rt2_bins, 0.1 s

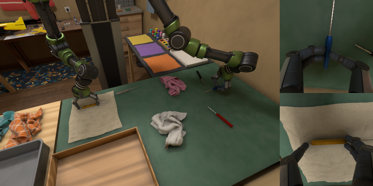R 288 -172 21, 0 0 -100, -8 100 0, 95, tips 0 -56 146, 12 56 147, -12 56 146. L 392 646 35, 1 0 -100, -99 -13 -1, 8, tips 0 15 130, 12 -11 130, -12 -11 130. Base. Camera 857 31 600, -70 15 -70, 25 97 -4

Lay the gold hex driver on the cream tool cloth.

0 129 127 132 130 128 131 63 128 128 128 128 128 128 128 128 128 128 124 131 128 127 114 255 128 128 128 128 128 128 128 128 128 128 128 128
